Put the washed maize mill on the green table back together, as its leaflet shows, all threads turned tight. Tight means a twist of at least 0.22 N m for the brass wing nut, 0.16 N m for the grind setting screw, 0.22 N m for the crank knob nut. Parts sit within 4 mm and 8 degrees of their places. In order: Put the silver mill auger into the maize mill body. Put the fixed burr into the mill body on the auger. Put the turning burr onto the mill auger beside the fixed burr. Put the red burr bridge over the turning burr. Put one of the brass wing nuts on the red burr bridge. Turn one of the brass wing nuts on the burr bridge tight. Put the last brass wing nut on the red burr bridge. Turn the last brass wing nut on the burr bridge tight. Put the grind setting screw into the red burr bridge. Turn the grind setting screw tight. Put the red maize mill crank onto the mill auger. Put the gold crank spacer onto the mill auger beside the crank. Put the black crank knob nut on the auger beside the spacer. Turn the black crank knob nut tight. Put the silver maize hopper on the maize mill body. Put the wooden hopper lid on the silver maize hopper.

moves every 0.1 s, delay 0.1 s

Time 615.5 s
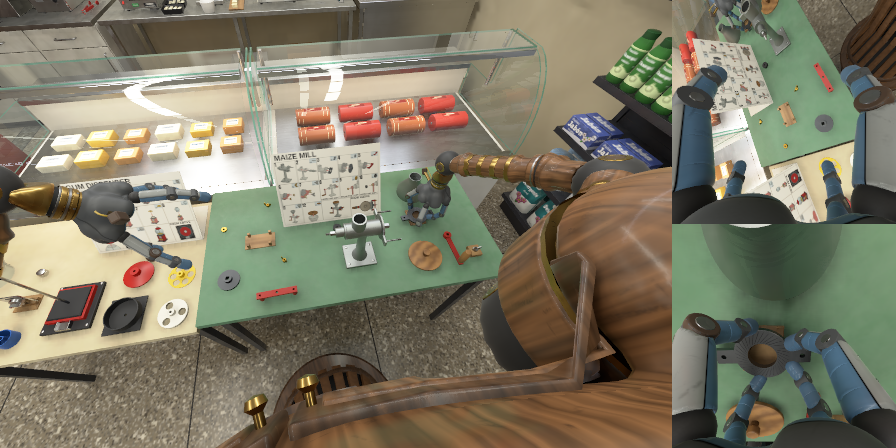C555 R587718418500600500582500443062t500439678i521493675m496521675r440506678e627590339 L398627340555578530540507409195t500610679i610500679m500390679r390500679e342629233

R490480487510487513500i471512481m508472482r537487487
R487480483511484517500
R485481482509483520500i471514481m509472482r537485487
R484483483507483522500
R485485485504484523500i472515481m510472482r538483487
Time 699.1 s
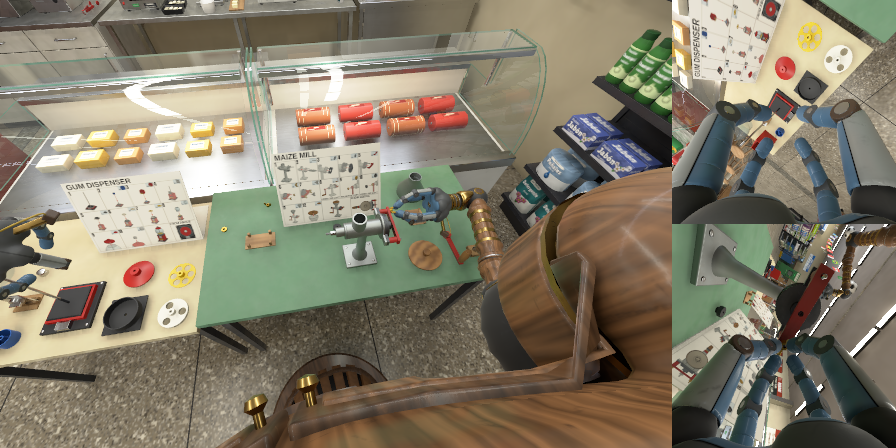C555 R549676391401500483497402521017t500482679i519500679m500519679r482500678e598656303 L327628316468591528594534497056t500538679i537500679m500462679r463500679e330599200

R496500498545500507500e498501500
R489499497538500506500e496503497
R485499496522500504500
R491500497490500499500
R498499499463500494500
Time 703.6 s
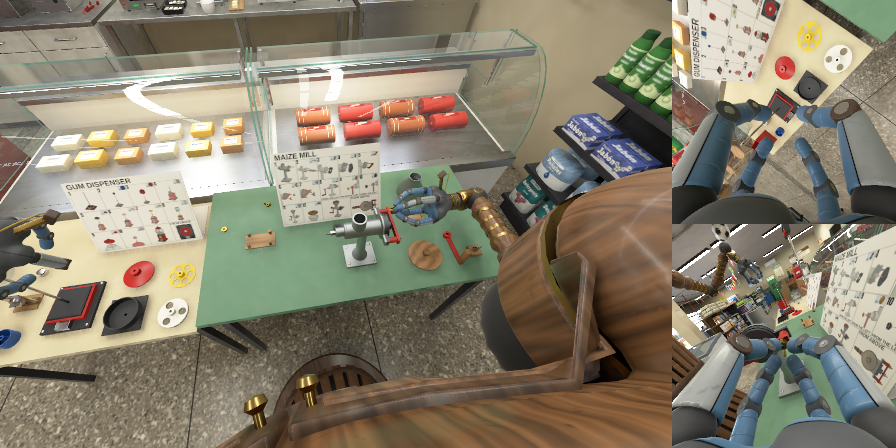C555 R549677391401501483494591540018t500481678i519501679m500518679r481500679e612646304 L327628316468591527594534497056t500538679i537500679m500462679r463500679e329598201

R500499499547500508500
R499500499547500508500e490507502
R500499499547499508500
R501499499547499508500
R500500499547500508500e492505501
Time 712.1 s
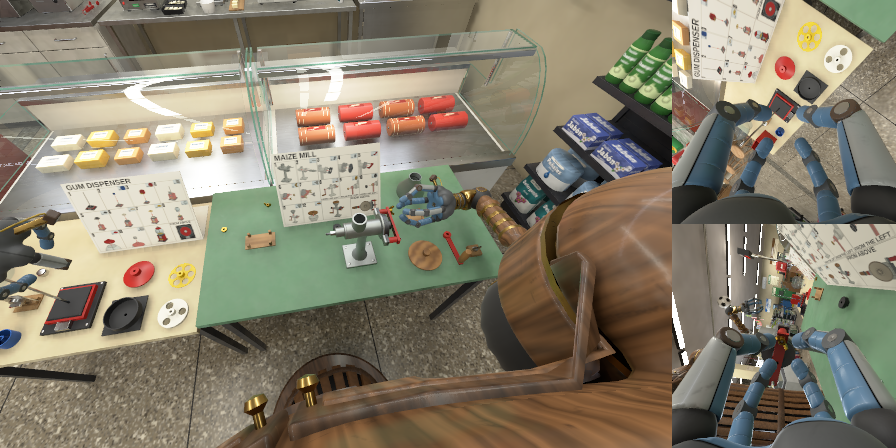C555 R553677393402500483509583445040t500470679i530500679m500529679r471500679e618639308 L327628316468591527594534497056t500538679i538500679m500462679r463500679e329599201

R499498498522500503500t500503500i497500500m500497500r503500500
R497498497544500507500t500508500i491500500m500491500r509500500
R497499496550500508500t500503500i497500499m500496499r504500499e489513495
R497499497549500508500i499500500m500498500r501500500e490510498
R498499499548500509500t500504500i496500500m500496500r504500500
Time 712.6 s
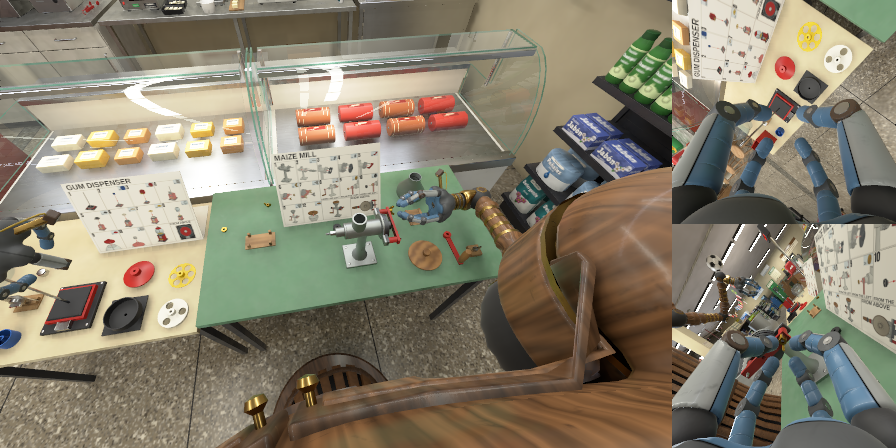C555 R552677392401501483500600503029t500475679i524500678m500524679r476500678e615643305 L327628316468591527594534497056t500538679i538500679m500462679r463500679e329599201

R497499499548499509500t500504500i496500500
R498499499548499508500t500505500i495500500m500495500r505500500e490508500
R498499498548500508500t500505498i492500496m500492496r508500496
R498500498548500509500t500500501i499500500m500499500r501500500e490507500
R497500499548499509500t500504498i494500497m500493497r506500497
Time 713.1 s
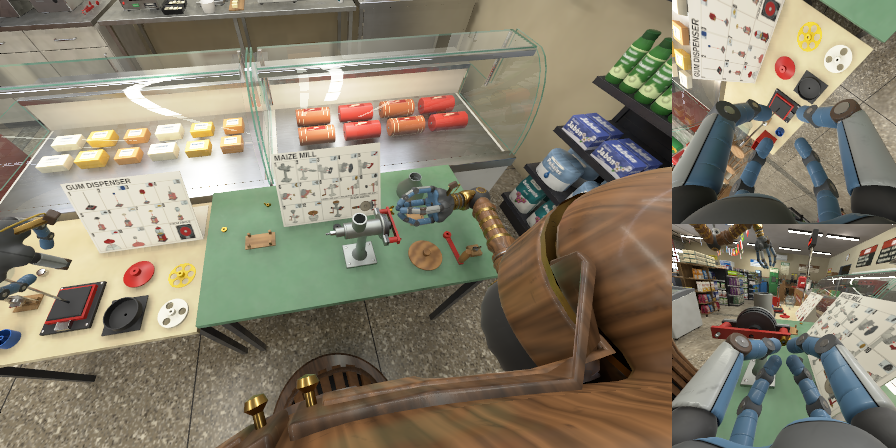C555 R551677392401500483486556582016t500481678i518500677m500517677r483500677e608649304 L327628316468591527594534497056t500538679i538500679m500462679r463500679e329599201

R498499499548499508500t500512493i483500491m500482490r517500490
R498499499548500508500t500503499i498500499m500497499r503500499e491506500
R498499499548500508500t500505498i493500496m500492496r508500496
R498499498548500508500t500495503i506501503m500506503r494501503e492505501
R497499498548500508500t500495503i506501504m500508504r493501504
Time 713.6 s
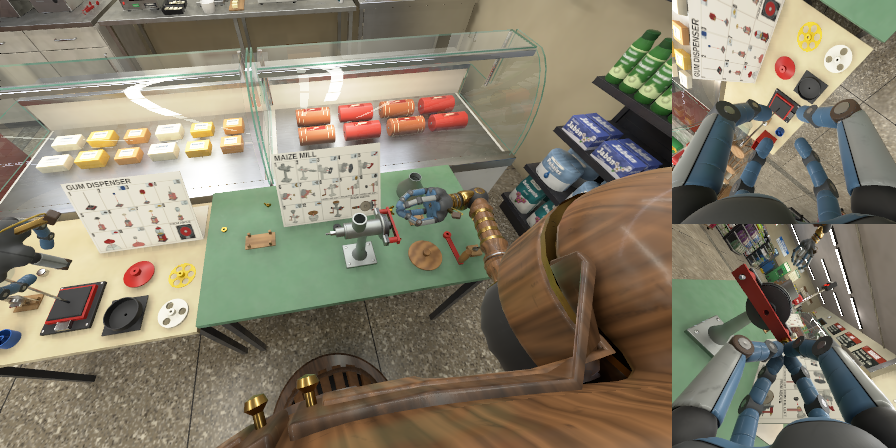C555 R550677391401500483484465592005t500486676i512499675m500511675r489499675e603653304 L327628316468591527594534497056t500538679i538500679m500462679r463500679e329599201

R498499499547500508500
R498500499546499508500r496500502e494503503
R498500499546499508500
R497500498545500508500
R491499497539500507500e491506497
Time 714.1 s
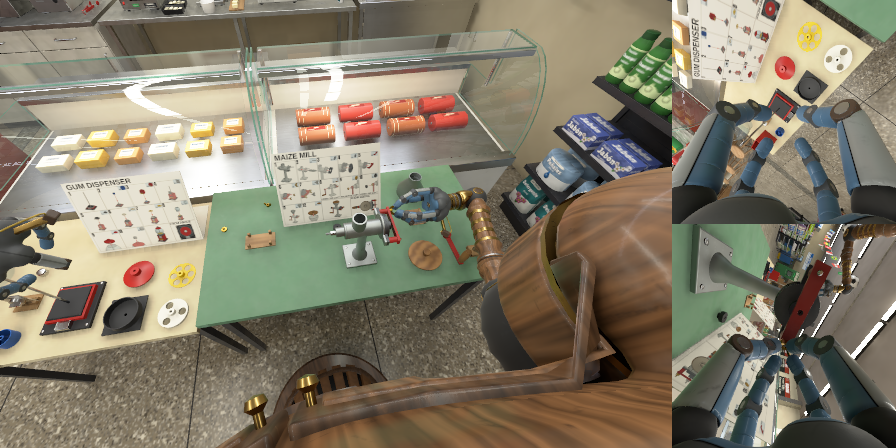C555 R548677391402500482495404529018t500481679i518500679m500519679r481500679e598655304 L327628316468591527594534497056t500538679i538500679m500462679r463500679e329599201

R485499496529500505500t500503500i498500500m500497500r503500500e492506496
R487499497507500501500t500504498i495500498m500494497r505500498
R494499498488500498500t500507497i491500496m499490495r509500496
R499500499488500498500t500507496i490500495m499489494r509500495
Ri490501495m499489495r509500495
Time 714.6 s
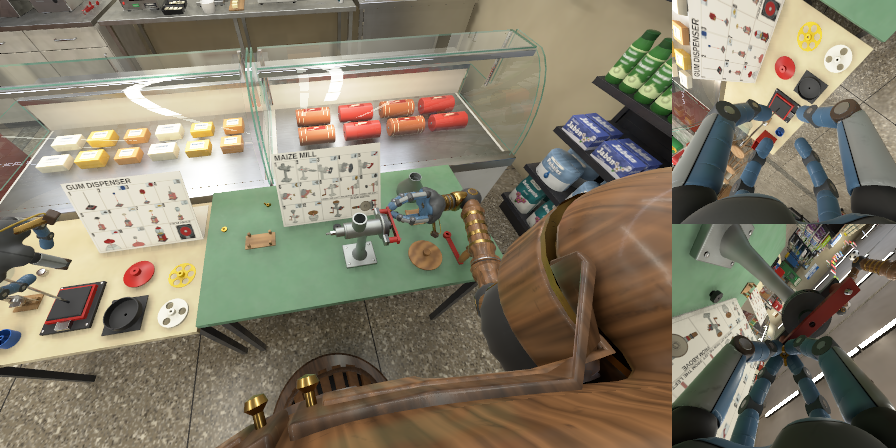C555 R543677390402500482498400508012t500485678i515499678m501516678r485500678e595658302 L327628316468591527594534497056t500538679i538500679m500462679r463500679e329598201

Rt500506497i489501495m498487494r509500495
Rt500507497i488501494m498486493r510499495
R500500499499500499500t500508496i487501493m498485492r511499494
R500500499492500498500i486501492m498484491r512500493
R500500499486501498500t500509495i485501491m497483490r513500493
R500500499483501497500t500510494i483502490m496482489r513499492
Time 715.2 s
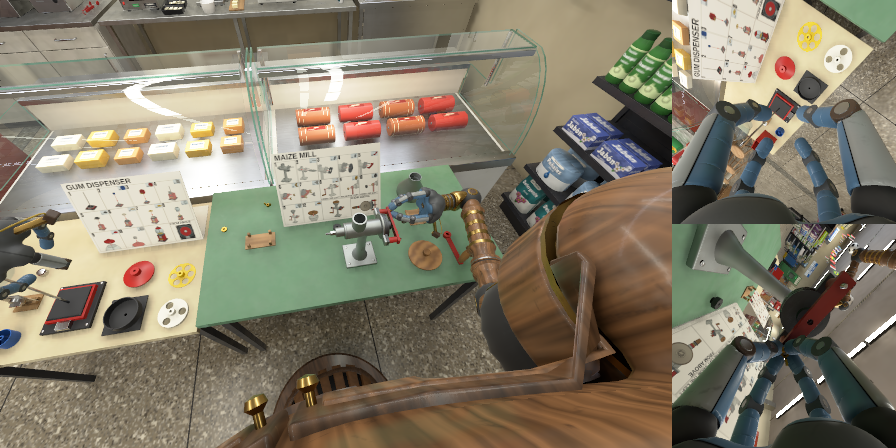C555 R543677390402500482497401517011t500485678i515499678m503516679r487501677e595658302 L327628316468591527594534497056t500538679i538500679m500462679r463500679e329599201

R499499499482500497500t500511494i482501490m496481489r515499491
R499499498482500497500t500512493i481501488m495480488r515499490e505496502
R499499498483500497500t500513492i479502487m493479487r515499490
R499498497487500498500
R499498497491500499500t500514491i476503485m490477486r512499492
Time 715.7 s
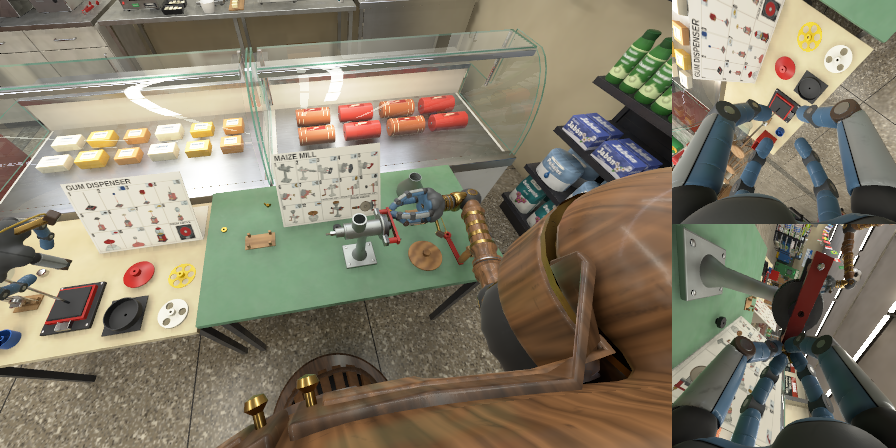C555 R543678390401500483492411546011t500485678i518497679m511515678r494502672e596657301 L327628316468591527594534497056t500538679i538500679m500462679r463500679e329599200

R499498496493499499500
R499497496493499498500t500515490i474503484m489476485r513498492
R500499498501500500500t500516490i472503483m488475484r513498491
Rt500517489i471504482r514498490
Rt500517489i470504481m488474483r515498490
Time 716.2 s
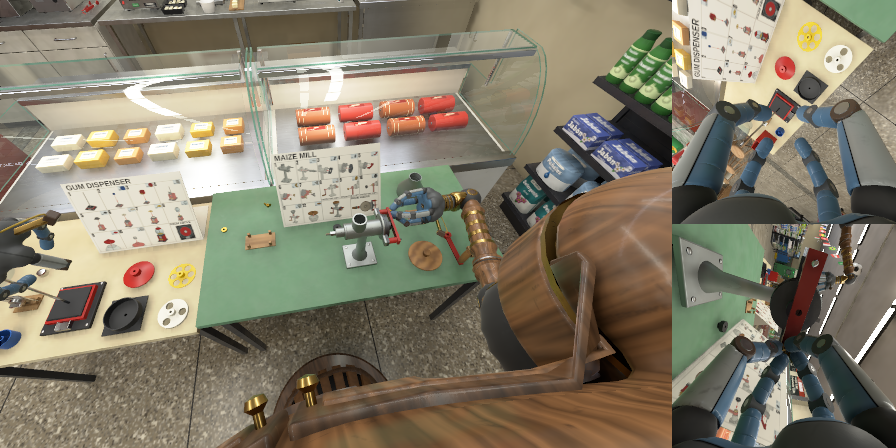C555 R543678391401500483491413549009t500486678i518497679m512514677r494502672e596657301 L327628316468591527594534497056t500538679i538500679m500462679r463500679e330599200

R500499498499500500500t500518488i469503480m488473482r516498489
Ri468503479m488472481r517498488
R500498497501500500500i469503480m491473482r516498489
R502497496508499501500t500508494i481503488m491484489r505498496
R504496495513498502500t500493499i500503497m491503498r487498503
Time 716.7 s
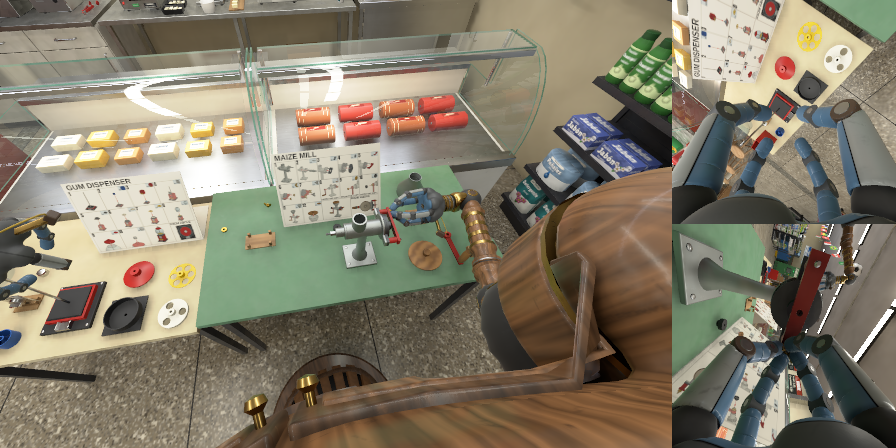C555 R543678391401500484492412546008t500486678i518497679m512513677r494502672e596658301 L327628316468591527594534497056t500538679i538500679m500462679r463500679e330599200

R505496495512499502500t500486501i511503500m492516502r477499506
R507497497509499502500t500485501i514503501m492518503r475500507
R512498499t500489502m494517504r484500505
R516500502501500500500t500496500i505501501m496506501r495500501
R521500504t500501500m498500500e514489509
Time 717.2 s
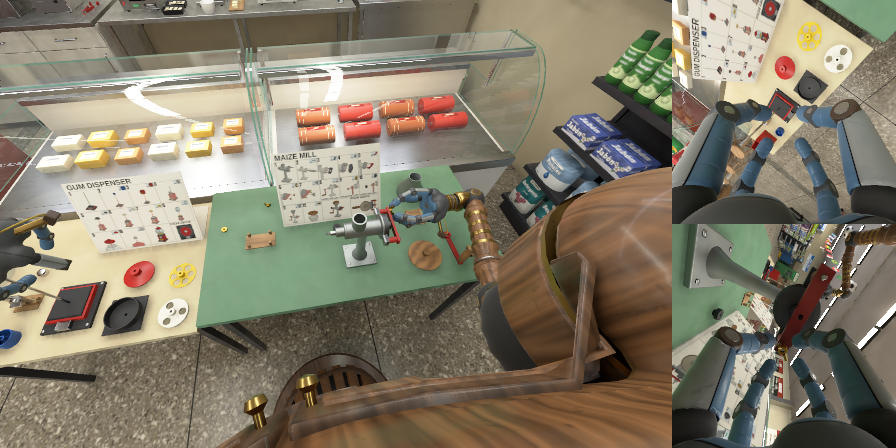C555 R547677391402500483495405531043t500468679i530500678m501531679r469500679e596657302 L327628316468591527594534497056t500538679i537500679m500462679r463500679e330599201

R520500503i499500500m499498500r501500500e517487509
R513499501
hold
hold
hold
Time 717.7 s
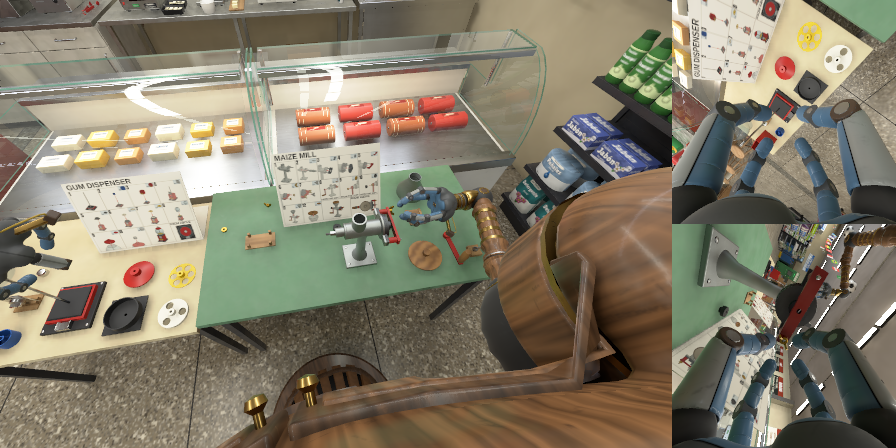C555 R554677392402500483495405531040t500470679i530500679m500530679r470500679e601653305 L327628316468591527594534497056t500538679i538500679m500462679r463500679e329599201

hold
R503496501501500499500t500499500i502500500m500501500r498500500
R506492503503500498500t500496500i504500500m500504500r496500500
R509484506505500496500
R508477509507500494500
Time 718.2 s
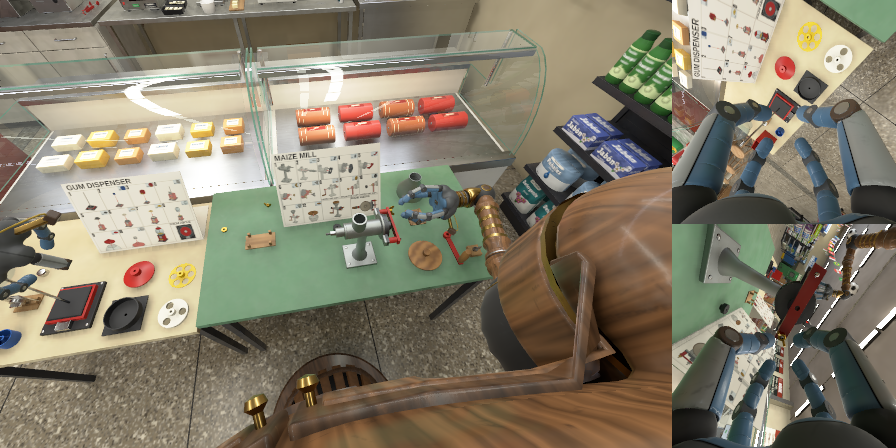C555 R555674393402503483492404528045t500468679i532500678m500532679r468500679e602652305 L327628316468591527594534497056t500538679i538500679m500462679r463500679e329599201

R502470513509499491500m500501500e514487508
R494466516510499489500e515485511
R488465518510499489500e513484513
R484466517510498489500
R482468516509498488500
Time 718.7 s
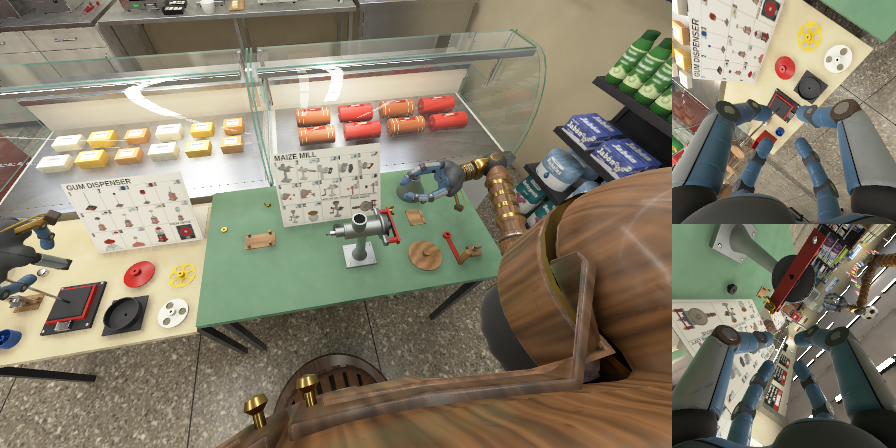C555 R553658402405524483474404511048t500466679i534500679m500534679r466500679e609646309 L327628316468591527594534497056t500538679i538500679m500462679r463500679e329599201

R480469516509499488500
R478470516509498488500
R477471516509497488500e508477524
R475473515509497488500e507475525
R474474515509498488500
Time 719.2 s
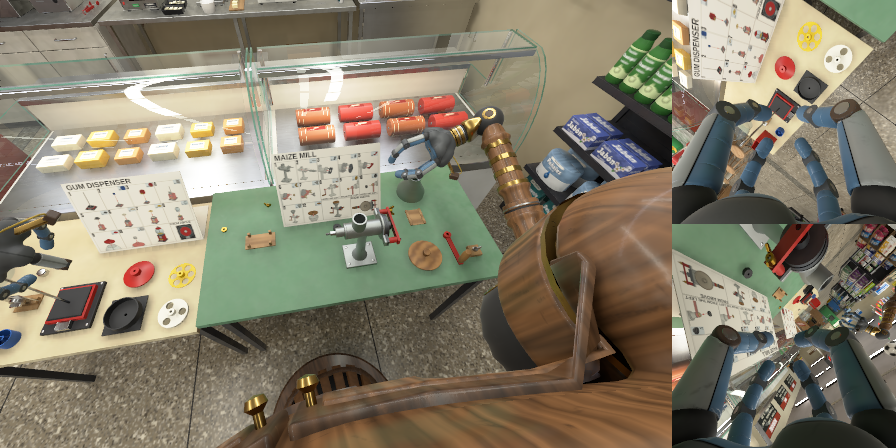C555 R541643411415549484451413492048t500466679i534500679m500534679r466500679e614634321 L327628316468591527594534497056t500538679i538500679m500462679r463500679e329599200

R474474514510499488500
R474475513511500488500
R476479511511501490500
R480484508510502492500
R487489505508503495500
